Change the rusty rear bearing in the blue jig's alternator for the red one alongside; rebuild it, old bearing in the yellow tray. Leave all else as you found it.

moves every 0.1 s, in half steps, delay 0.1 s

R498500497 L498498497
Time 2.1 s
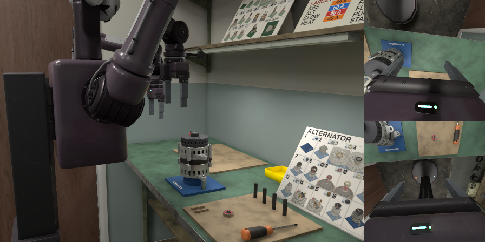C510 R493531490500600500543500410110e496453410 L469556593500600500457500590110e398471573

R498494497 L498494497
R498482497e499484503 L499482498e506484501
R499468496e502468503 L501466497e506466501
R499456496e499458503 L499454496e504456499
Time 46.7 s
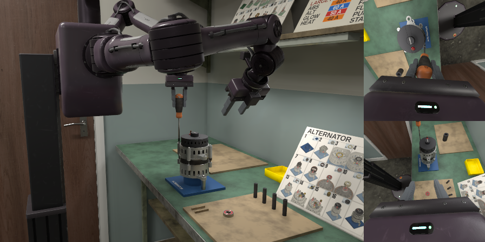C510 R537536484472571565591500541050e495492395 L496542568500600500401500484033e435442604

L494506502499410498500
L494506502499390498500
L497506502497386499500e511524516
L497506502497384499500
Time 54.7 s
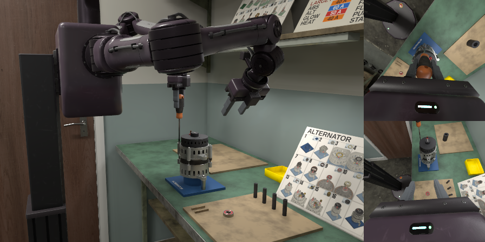C510 R537536484472571565591500541050e495492395 L496543568500600500540500592033e438453612

L497506502500392500500
L495506503500432500500
L495506503500476500500
L494506502500494500500
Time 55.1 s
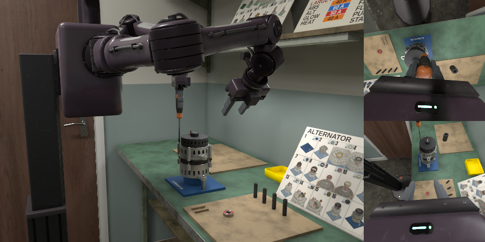C510 R537536484472571565591500541050e495492395 L496543568500600500481500598033e439456614

hold
hold
L497496502498506501500e500490493
L497488502498514501500e495478489
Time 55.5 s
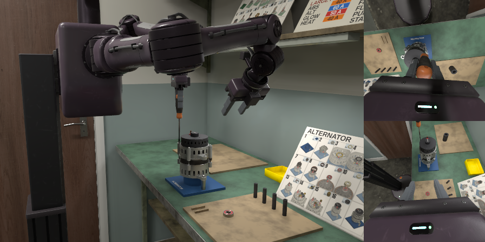C510 R537536484472571565591499541050e495492395 L495543568501600500478500598033e439456614

L496484501500526500500e494472485
L496486501502540499500e495478486
L494492499500568500500e498484487
L496496501500594500500e498484487
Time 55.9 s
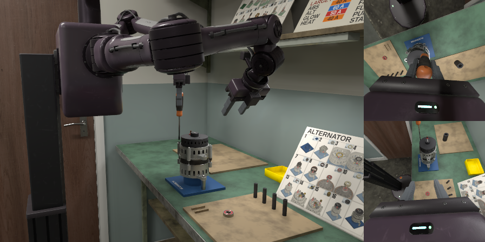C510 R537536484471571565591500541050e495492395 L496540568500600500498500600033e437451612

L497498502500606500500
L497500502500608500500
L497500502500610500500
L497498502500608500500
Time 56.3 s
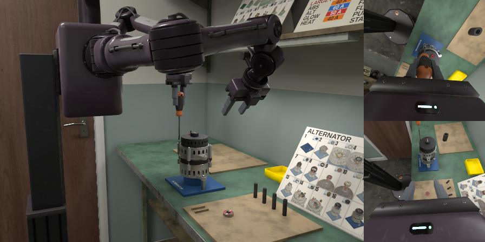C510 R537536484472571565591500541050e495492395 L496540568500600500575500566033e436448610

L496498501500608500500
L496498501499608498500e497482485
L496500501499608498500
L497498502502608499500
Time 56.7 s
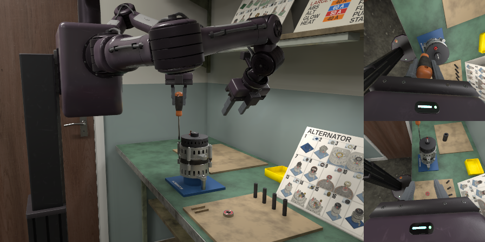C510 R537536484471571565591500541050e495492395 L495540568500600500600500500033e435445607

L497498502502610499500e498482480
L498498501500610500500
L497498499500608500500e504502499
L497498502499608498500
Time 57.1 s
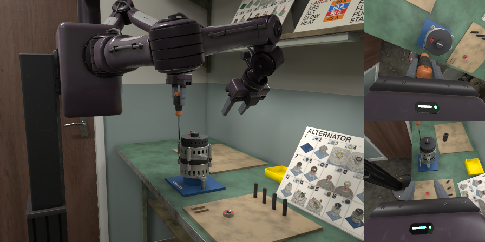C510 R537536484471571565591500541050e495492395 L495540568500600500568500426033e434441604

L495500503498610501500e504500499
L497498502500610500500e507504500
L497498499500608500500
L497498499500608500500e504504499
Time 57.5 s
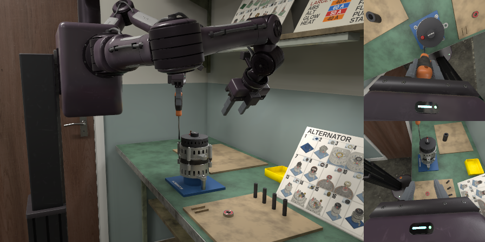C510 R537536484471571565591500541050e495492395 L495540568500600500481500402033e434442605

L497498499500608500500
L497500502500608500500e504502499
L497498502500610500500e506502501
L496498501498602501500
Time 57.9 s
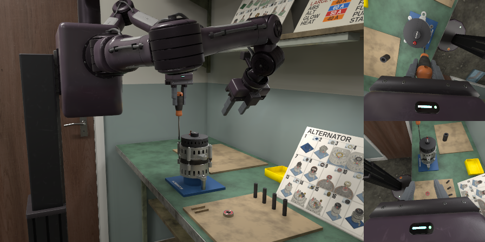C510 R537536484472571565591499541050e495492395 L495540568500600500415500447033e434442604

L496500501500562500500
L497500502500522500500
hold
hold
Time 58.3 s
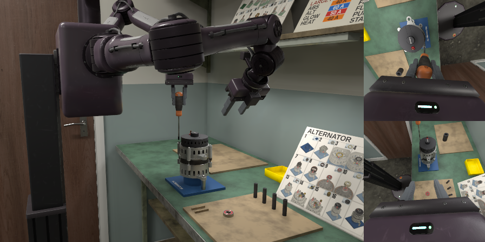C510 R537536484471571565591500541050e495492395 L495540568500600500401500484033e434441604

L498504501
L498510501
L498512501
L497512502499492498500
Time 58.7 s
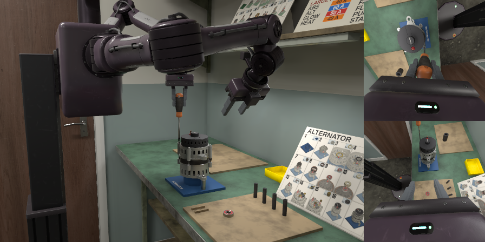C510 R537536484472571565591500541050e495492395 L496541568499600500401499483033e435441604

L496508501499452498500
L496506501500410500500
L496506501500390500500e512522514
L497506502499386498500
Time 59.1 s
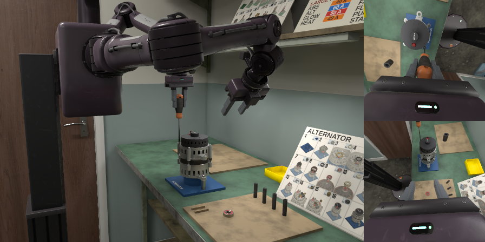C510 R537536484472571565591499541050e495492395 L496543568500600501419500442033e436444606

L496506501499386498500
L496506501499384498500e510522515
L496506501499384498500
L497506499499386498500
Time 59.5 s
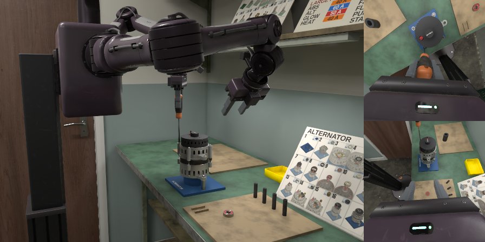C510 R537536484472571565591499541050e495492395 L495543568500600501481501402033e437448609

L498506501499386498500e508522512
L498506501499384498500
L498506501499384498500
L498506501499384498500e506514508
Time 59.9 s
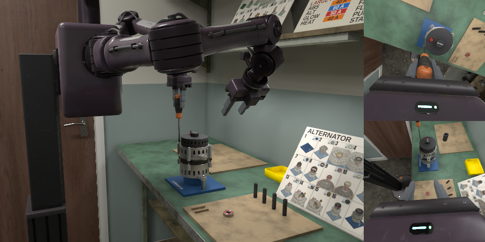C510 R537536484472571565591499541050e495492395 L495543568499600501571501429033e439452612

L497506502499384498500e500498500
L497506502499386498500
L497506499501386497500e503504501
L498506501500384500500e502496496
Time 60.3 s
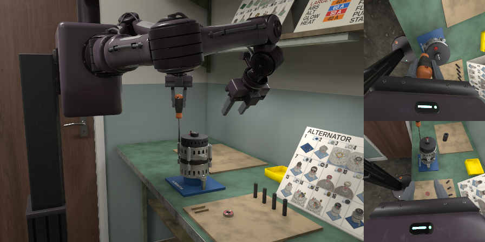C510 R537536484472571565591499541050e495492395 L495543568500600500600500508033e439454613

L498506501500384500500
L497506502500384500500e503504501
L497506502499384498500e501498497
L497506502501386497500
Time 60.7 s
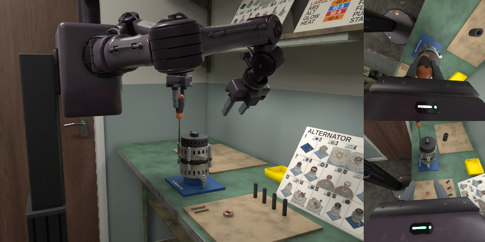C510 R537536484472571565591500541050e495492395 L496543568499600500558501581033e439453612

L496506501502386499500e509516506
L497506502500392500500
L497506502500432500500
hold
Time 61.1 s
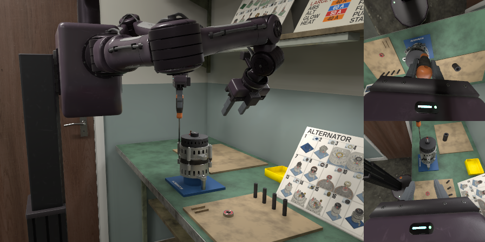C510 R537536484472571565591500541050e495492395 L496542567500600500489500599033e439455613

L495506503499496498500
hold
hold
L497496502500506500500e502488492
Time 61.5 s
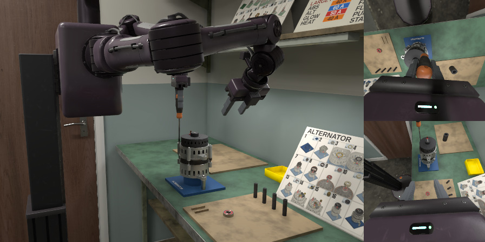C510 R537536484472571565591499541050e495492395 L496542568500600500479500598033e439456614

L498488501500514500500e495476486
L496484501500524500500e493472483
L494486499500540500500e495478486
L494492499500570500500e498484487
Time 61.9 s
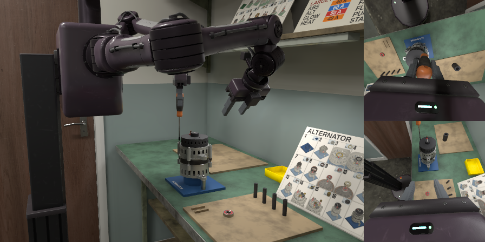C510 R537536484471571565591500541050e495492395 L496541568500600500493500600033e438452612

L495498503500594500500e498484487
L497498502500606500500
L497498502500608500500
L498498501500608500500
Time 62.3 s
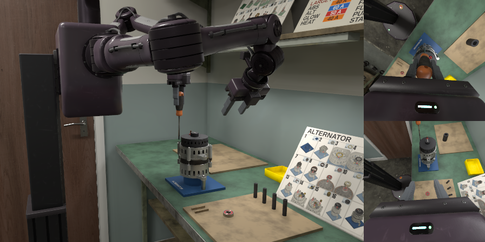C510 R537536484472571565591499541050e495492395 L495540568500600500560500580033e436448610

L496500501500608500500
L496498501499608498500
L496498501499610498500
L496498501500608500500e497480482
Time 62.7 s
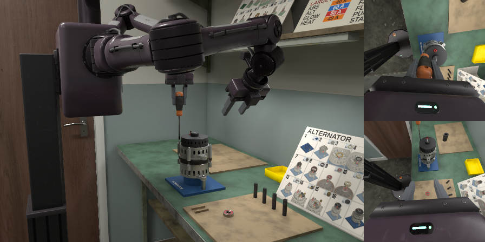C510 R537536484471571565591500541050e495492395 L496540568500600500599500510033e435446608

L497500502502608499500
L498498501501608497500
L498498501500610500500
L497498502500610500500e504498495
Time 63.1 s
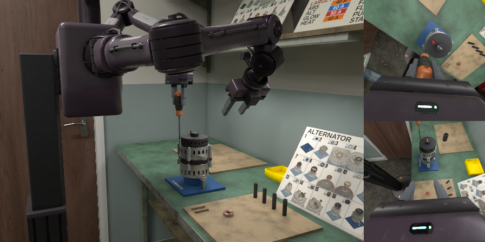C510 R537536484472571565591500541050e495492395 L496540568500600500575500434033e434442605

L497498502500608500500
L497500502500608500500e503500498
L496498501500608500500e507506503
L496498501500608500500
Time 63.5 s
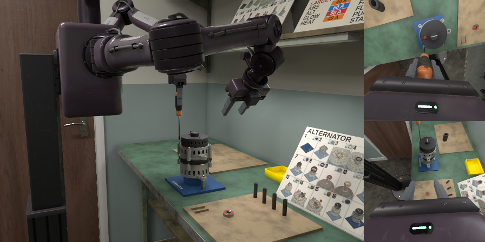C510 R537536484471571565591500541050e495492395 L496540568500600500502500400033e434441604

L498498501498610501500e504502499
L497500499498610501500
L496500501500608500500e504502499
L497498502499608498500e504502502
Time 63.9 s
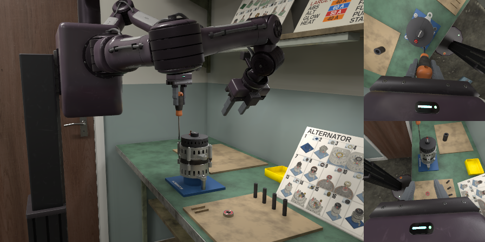C510 R537536484471571565591500541050e495492395 L496540568500600500435499424033e434441604

L497498502499602498500
L497498502500564500500
hold
hold
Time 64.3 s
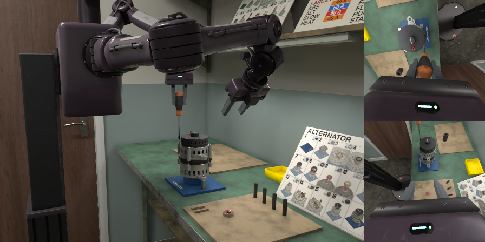C510 R537536484472571565591499541050e495492395 L496540568500600500401500483033e434440604

L496500501500500500500
hold
L497504502
L497510502
L497514502
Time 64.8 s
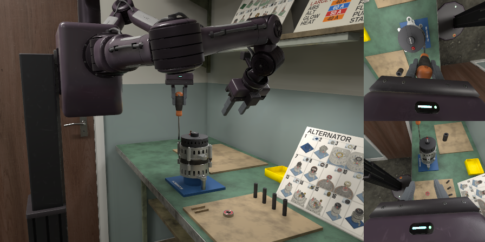C510 R537536484472571565591500541050e495492395 L496540568500600500401500483033e434441604

L497512502500492500500e515522514
L496508501500454500500e516534523
L496506501500410500500e513532523
L497506502499388498500
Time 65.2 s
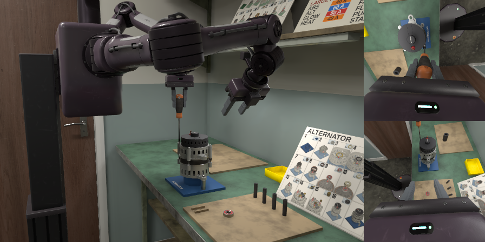C510 R537536484472571565591499541050e495492395 L496542568500600501405500469033e436444606

L497506502499386498500
L497506502499386498500e509520513
L496506501499384498500
L496506501500384500500e506512505
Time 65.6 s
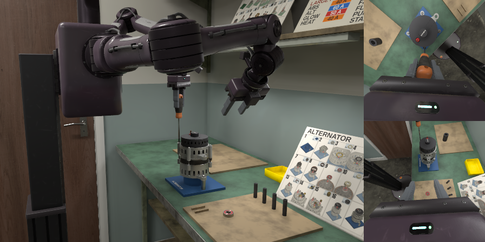C510 R537536484472571565591499541050e495492395 L495542568500600500460500408033e437449610

L498506501500384500500
L497506499500384500500e508516509
L496506501499386498500
L497506502499386498500e505518511
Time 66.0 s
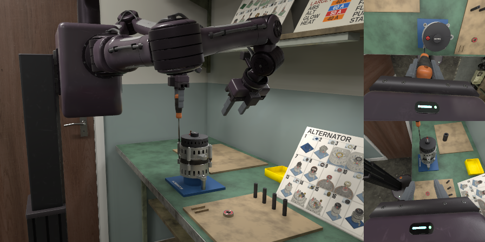C510 R537536484472571565591499541050e495492395 L495542568499600500545500411033e438452611

L497506502499384498500e505510504
L498506501500384500500e504496495
L498506501500386500500e505496494
L497506499502386499500
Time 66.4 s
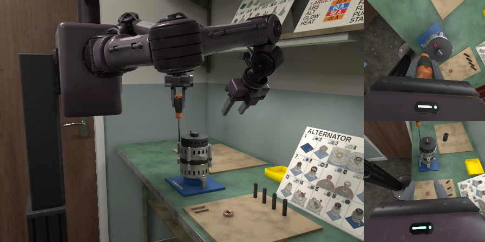C510 R537536484472571565591499541050e495492395 L495542568500600499597500476033e438453613

L496506501502384499500e504504499
L497506502500384500500e502498496
L497506502500384500500
L497506502500384500500e503500498
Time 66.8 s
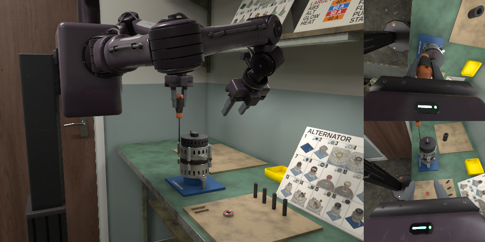C510 R537536484472571565591500541050e495492395 L496542568500600500581500558033e438453612

L495506503500384500500e502496496
L497506502500386500500
L497506502500394500500e509516506
L497506502500432500500
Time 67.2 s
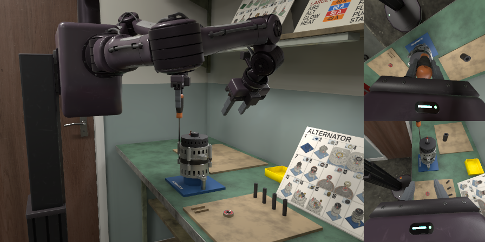C510 R537536484472571565591499541050e495492395 L496542568500600500509500600033e439454613

L494506502500474500500
hold
hold
L496496501500506500500
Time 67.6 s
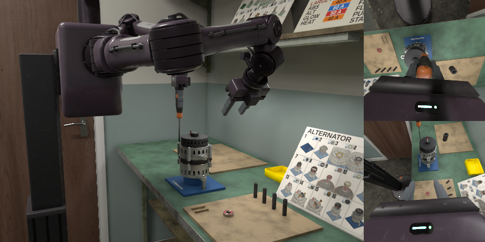C510 R537536484472571565591500541050e495492395 L496542568500600500478500598033e439455614

L497488502500514500500
L497484502500526500500
L496486501500540500500
L496492501500568500500e499484488
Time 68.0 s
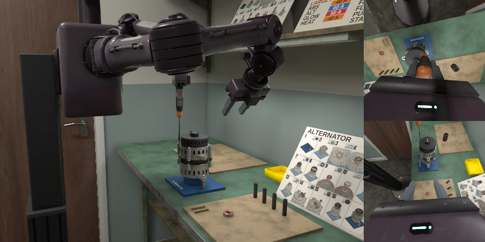C510 R537536484471571565591500541050e495492395 L496541568500600500486500599033e438454613

L497496499500596500500e500480486
L497498499500606500500
L496500501500608500500e499484488
L495500503500608500500
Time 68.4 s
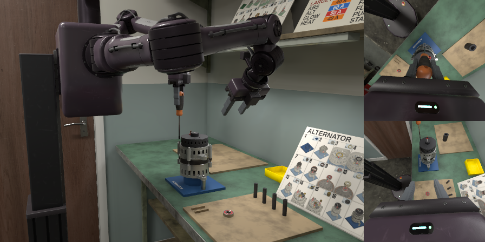C510 R537536484472571565591499541050e495492395 L496540568500600500551500586033e437450611

L497498502500608500500e497482485
L496498501500608500500
L496498501501610497500
L497498499499610498500e497482485
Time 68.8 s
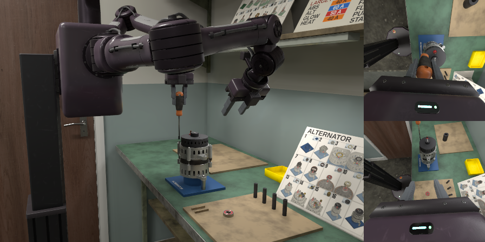C510 R537536484471571565591500541050e495492395 L495540568499600500595501531033e436447609

L497498502500608500500
L497498502500608500500e498480480
L497500502500608500500
L498498501499608498500e503496493
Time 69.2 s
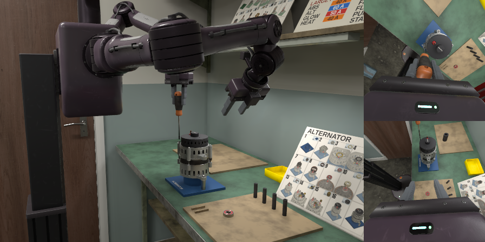C510 R537536484472571565591500541050e495492395 L495540568500600500587500450033e434443605

L497498499499610498500
L497498502500608500500e504502499
L497498502500608500500
L497500502500610500500e505500497
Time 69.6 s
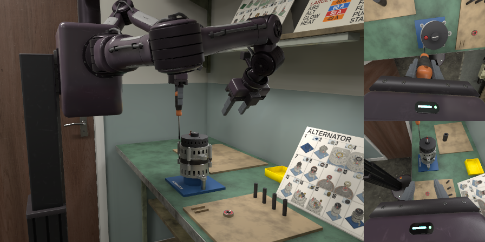C510 R537536484472571565591500541050e495492395 L496540568500600500512500401033e434441604

L496498501500610500500e507506503
L496498501500608500500
L498498501499608498500e504502499
L497500499499610498500
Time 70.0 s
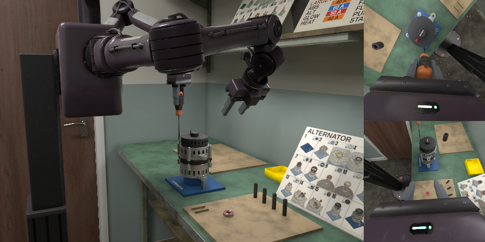C510 R537536484471571565591500541050e495492395 L496540568500600500435500424033e434441604

L496500501500602500500e505500497
L497498502500562500500
L497498502500522500500
hold
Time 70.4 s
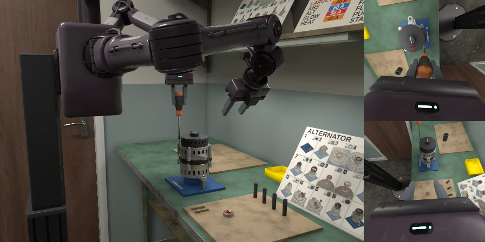C510 R537536484472571565591500541050e495492395 L496540568500600500402500482033e434441604

L496498501
hold
hold
L498506501
L498512501
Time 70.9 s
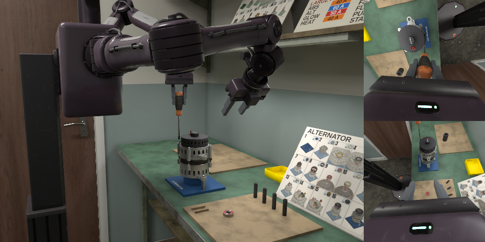C510 R537536484472571565591500541050e495492395 L496540568500600500401500484033e434441604

L497514502
L496512501500492500500
L496508501500452500500
L496506501500410500500
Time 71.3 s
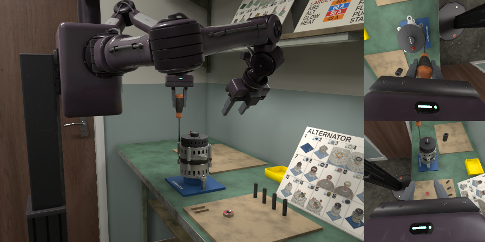C510 R537536484472571565591500541050e495492395 L496542568500600500402500481033e435442605

L497506502499390498500
L497506502497386499500
L497506502497384499500e509522516
L496506501499384498500
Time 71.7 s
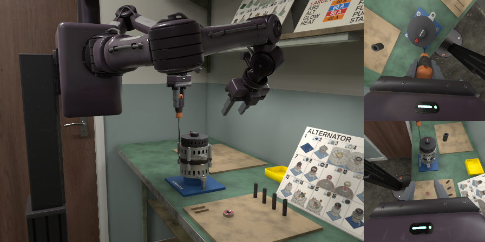C510 R537536484472571565591499541050e495492395 L496542568500600500451500413033e437447608

L494506499499384498500
L496506501499384498500
L497506499500386500500e510520510
L498506501500386500500
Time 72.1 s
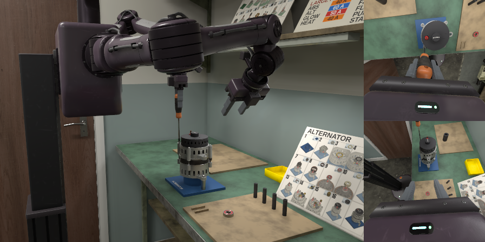C510 R537536484472571565591499541050e495492395 L495542568500600500535500406033e438451612

L498506501499384498500e507516507
L497506502499384498500e500500500
L497506502499386498500
L496506501500386500500e506506501
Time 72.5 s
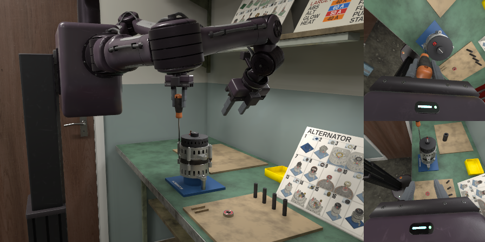C510 R537536484472571565591499541050e495492395 L495542568500600500590500456033e438453612

L498506501500384500500e504496495
L497506502500384500500
L496506501500386500500e504504499
L497506502500384500500e502496496
